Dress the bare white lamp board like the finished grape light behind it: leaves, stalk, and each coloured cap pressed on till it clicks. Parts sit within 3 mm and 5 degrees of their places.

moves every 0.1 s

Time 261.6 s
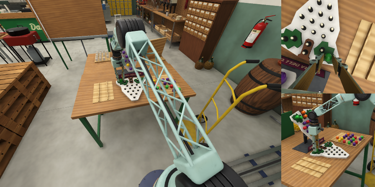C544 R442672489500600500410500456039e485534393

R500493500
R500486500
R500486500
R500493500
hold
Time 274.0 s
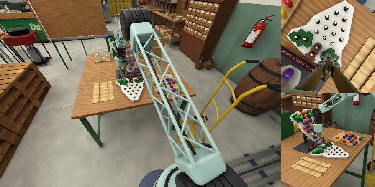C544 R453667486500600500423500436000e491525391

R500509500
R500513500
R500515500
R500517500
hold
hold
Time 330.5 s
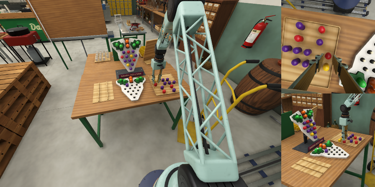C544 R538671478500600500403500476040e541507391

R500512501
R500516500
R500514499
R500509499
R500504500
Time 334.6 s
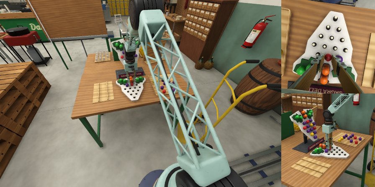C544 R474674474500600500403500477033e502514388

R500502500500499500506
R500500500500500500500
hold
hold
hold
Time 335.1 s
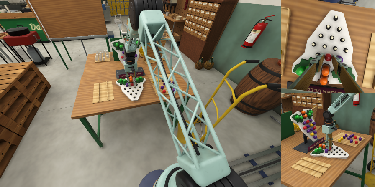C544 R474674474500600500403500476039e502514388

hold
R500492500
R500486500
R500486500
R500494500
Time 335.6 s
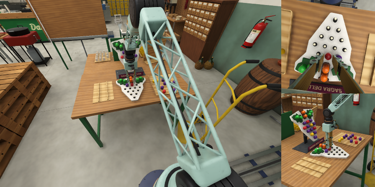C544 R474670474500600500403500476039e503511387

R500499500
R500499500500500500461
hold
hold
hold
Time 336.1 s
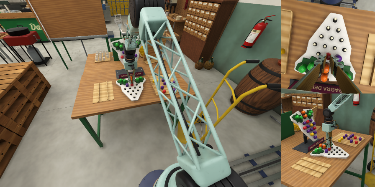C544 R474670474500600500403500476016e503511387

hold
hold
R500501500
R500506500
R500511500
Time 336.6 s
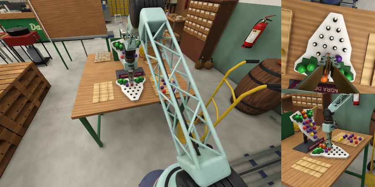C544 R474671474500600500403500476000e502512387

R500513500
R500516500
R500517500
hold
hold
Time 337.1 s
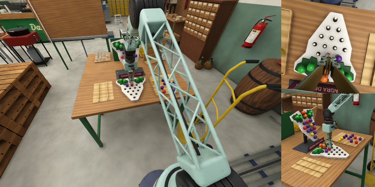C544 R473671475500600500403500476000e502512388

R500503500
R502492500500500500534
R508487499
R516486498
R528492497
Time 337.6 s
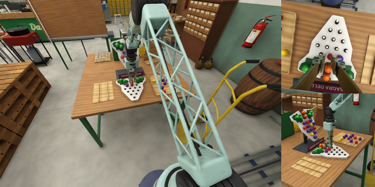C544 R478666474500600500403500476034e505508385

R540495496
R549496495
R553497494
R553499494
R553500494
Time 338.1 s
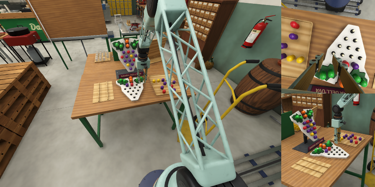C544 R504665471499600501403499476040e520502385

R553500494
R554500494
R554500494
R553500494
R553500494
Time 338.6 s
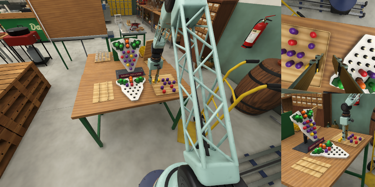C544 R532665468499600501403499476040e536498384

R553501494
R549504494
R542506495
R531508497
R520508498
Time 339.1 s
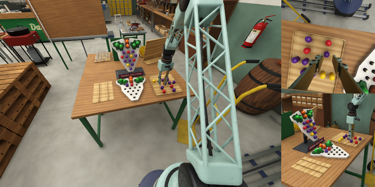C544 R552667466499600500403499476040e550497384

R509509499
R503509499
R500507500
hold
hold
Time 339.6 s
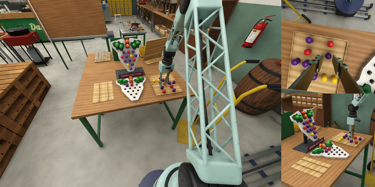C544 R555671465500600500403500476040e552499386

hold
R500507500
R500513499
R500517499
R500514500
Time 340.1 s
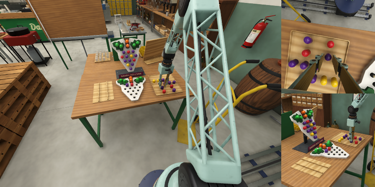C544 R555675465500600500403500476040e552502387

R500508500
R500504500
hold
R500500500500500500460
R500500500
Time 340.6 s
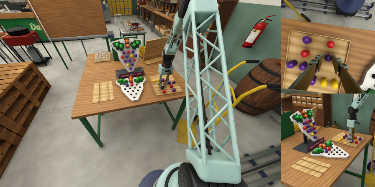C544 R555678465500600500403500476037e552503388

hold
hold
hold
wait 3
R500490500
R499479500
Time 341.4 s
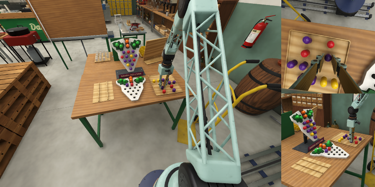C544 R555677465500600500403500476033e552503388

R493471501
R484472503
R472476505
R461478507
R452485509
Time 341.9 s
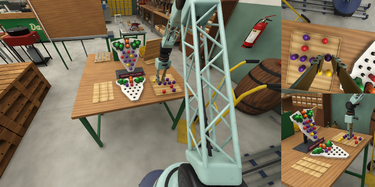C544 R546664467500600500403500476033e545495383

R449491509
R448496508
R448499509
R448501509
R448501509
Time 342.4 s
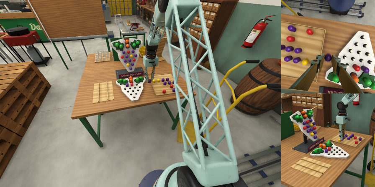C544 R520660471501600499403501476033e528498384

R448501509
R449502508
R452504508
R458505507
R470505505
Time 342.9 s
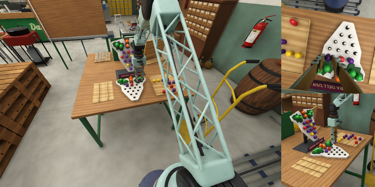C544 R492662475502600499403501476033e513505385

R480507504
R491508502
R497508501
R500506500
R500504500
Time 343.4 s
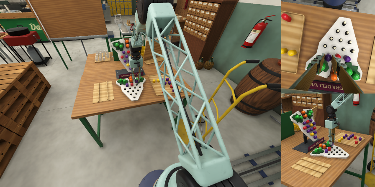C544 R486665477500600500403500476033e511508387

hold
hold
hold
R500508499
R501515498
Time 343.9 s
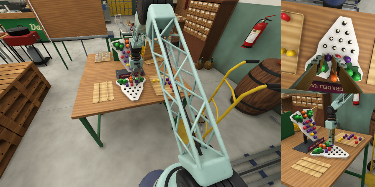C544 R486668476500600500403500476033e510509387

R501520499
R500517500
R500511500
R500506499500500500510
R500501500500500500506
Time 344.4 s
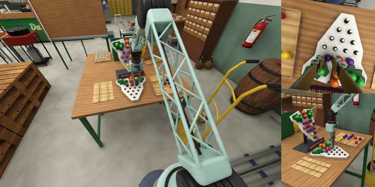C544 R486674476500600500403500476033e510513390

hold
R500500500
hold
hold
R500492500
R500486501
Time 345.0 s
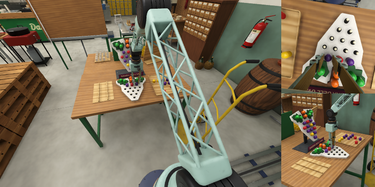C544 R486673476500600500403500476039e510512389

R500486500
R500494500
hold
R500499501500500500461
hold
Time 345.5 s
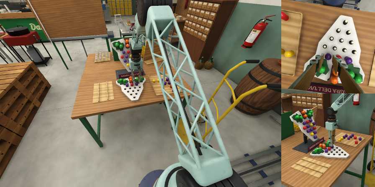C544 R486670476500600500403500476039e510510388

hold
hold
hold
hold
R500501500
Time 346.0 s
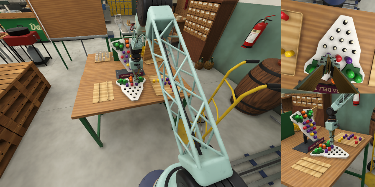C544 R486669476500600500403500476000e510510388

R500506500
R500511500
R500514500
R500516499
R500517499
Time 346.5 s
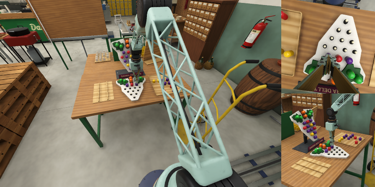C544 R486671477500600500403500476000e510511389

hold
hold
R500503499
R501492499500500500534
R507487497
R516486494
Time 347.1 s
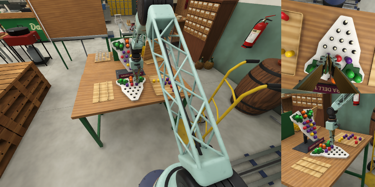C544 R487668476500600500403500476009e511509388

R529493489
R541495485
R550495482
R553497480
R554498480
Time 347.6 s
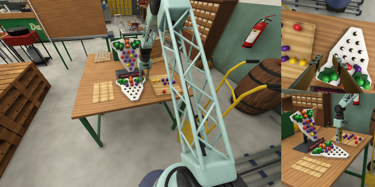C544 R506665469499600501403500476040e524499383

R555499480
R555500480
R555500480
R555501480
R554502480
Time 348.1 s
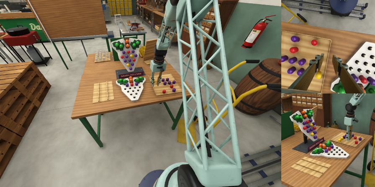C544 R534665459499600501403499476040e541492379

R549504482
R543505484
R532507488
R521508493
R509509496
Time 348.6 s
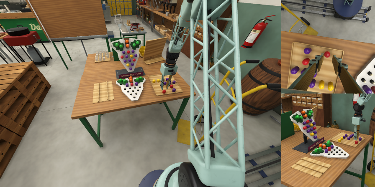C544 R557668451499600501403499476040e554490378

R503509499
R500507500
R500504500
R500501500
hold
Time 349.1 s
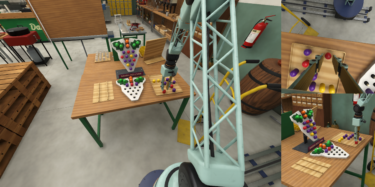C544 R558671450500600500403500476040e554492379

hold
hold
R500507500
R500513500
R500516500
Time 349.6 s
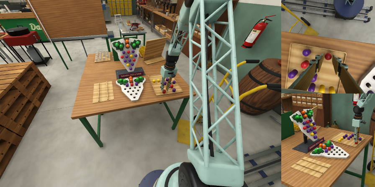C544 R558674450500600500403500476040e554494381

R500513500
R500508500
hold
hold
R500500500500500500460
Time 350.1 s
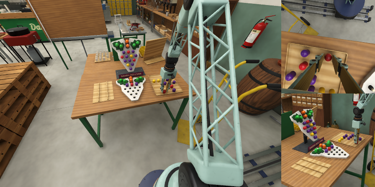C544 R558677450500600500403500476040e554496383

hold
hold
hold
hold
hold
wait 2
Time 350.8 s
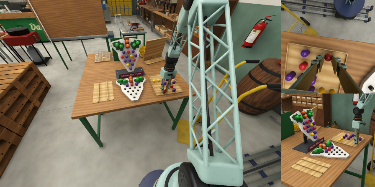C544 R558678450500600500403500476033e554496383

R500490500
R498479500
R492471500
R483472501
R468475503
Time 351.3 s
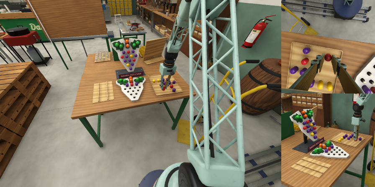C544 R553666451500600501403500476033e552490378

R455479504
R447485505
R443491506
R442495506
R441499505
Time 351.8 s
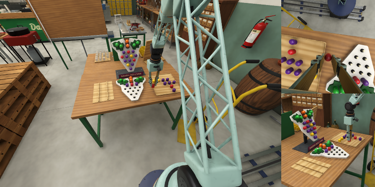C544 R525660453501600500403501476033e534487375

R442500505
R441501506
R441501505
R441501506
R442500506
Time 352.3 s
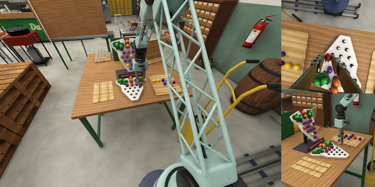C544 R494660456501600499403501476033e516492376

R442500505
R442501505
R442502506
R447504506
R454506504
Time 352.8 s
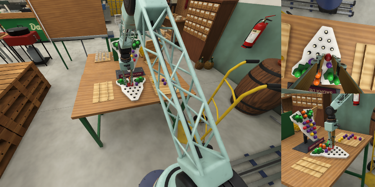C544 R465661458501600499403501476033e499499376

R466506503
R478507502
R490508502
R497508501
R501506500
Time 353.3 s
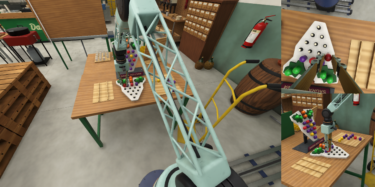C544 R456665459500600500403500476033e492503377

R501504500
R500502500
hold
hold
hold
R500507500
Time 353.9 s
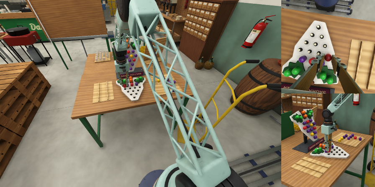C544 R456666459500600500403500476033e493504377

R500515500
R500520500
R501517500
R500510500
R500506500501500500510
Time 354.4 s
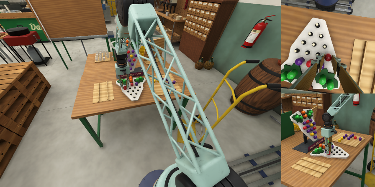C544 R457674459500600500403500476033e491508380

R500502500500500500506
R500500500500500500500
hold
hold
hold
hold
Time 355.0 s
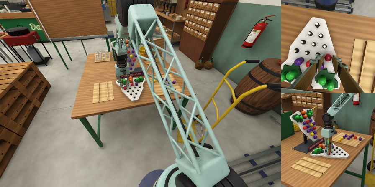C544 R457674459500600500403500476039e491508380

R500493500
R500486500
R500486500
R500493500
hold
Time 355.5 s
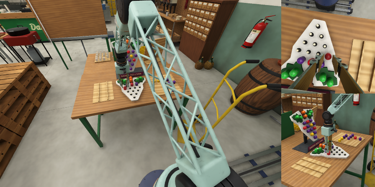C544 R457670459500600500403500476039e492506379

R500499500500500500461
hold
hold
hold
hold
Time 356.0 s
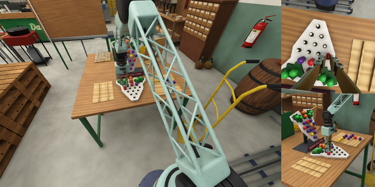C544 R457669459500600500403500476010e492506379

hold
R500501500
R500506500
R500511500
R500514500
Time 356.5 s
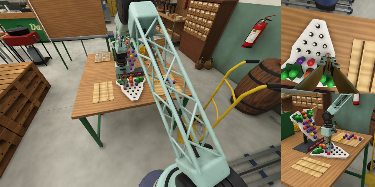C544 R457671459500600500403500476000e492507379

R500516500
R500517500
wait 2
R500503500
R501492500500500500534
R508487502
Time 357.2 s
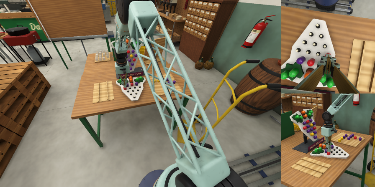C544 R457670459500600500403500476000e492506378

R517486504
R530493507
R542495509
R551496511
R555497512
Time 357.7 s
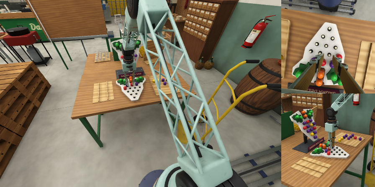C544 R474665463499600500403500476040e503502380

R556499512
R556500512
R556500512
R556500512
R556500512
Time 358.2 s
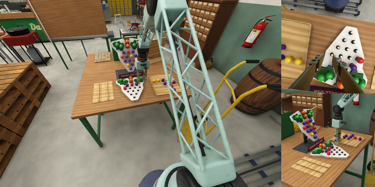C544 R500665469499600500403499476040e521500384

R555501512
R555501512
R556500512
R557500513
R556500512
